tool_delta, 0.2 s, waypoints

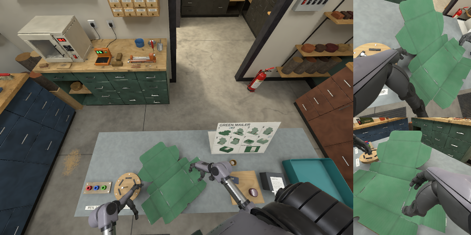R 124 888 24, -33 79 -51, -65 21 73, 60, tips 15 9 124, 24 84 125, 5 84 125, -11 40 66, -27 38 59. L -211 856 -117, 72 62 -32, 10 -54 -83, 96, tips 15 37 107, 29 -132 104, 5 -133 105, -19 -133 101, -45 -125 82. Base. Camera 973, 0 89 46, 100 0 0

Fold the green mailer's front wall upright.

R463535477488493508501t499500500i500500500m500500500r500500500l500500500 L500500500t500499500i500500500m500500500r500500500l500500500
